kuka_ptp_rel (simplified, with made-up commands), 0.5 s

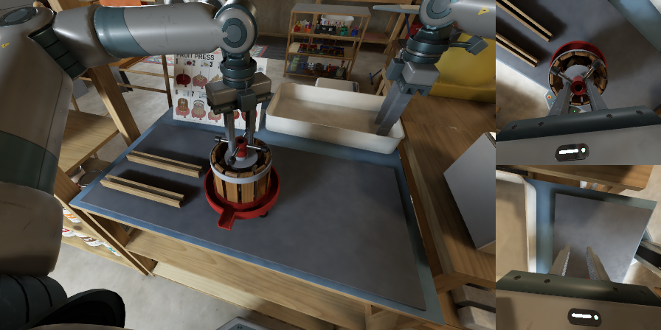R joints 112 30 -103 85 -72 90 -38, 669 -183 259, 0 0 -100, -100 1 0, 40. L joints 105 38 -89 116 104 -94 -59, 521 158 232, 0 0 -100, 68 -73 0, 37. Torso joints 657. Base. Head 17 46. Camera 133 23 583, 66 20 -72, 29 -96 0

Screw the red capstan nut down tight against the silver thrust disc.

R: PTP_REL {A1 0.06, A2 -0.01, A3 0.02, A4 0.01, A5 0.04, A6 0.05, A7 0.02}
L: PTP_REL {A1 -1.01, A2 -0.11, A3 1.53, A4 -0.08, A5 -0.29, A6 -1.04, A7 -17.90}
L: GRIP(27.2)
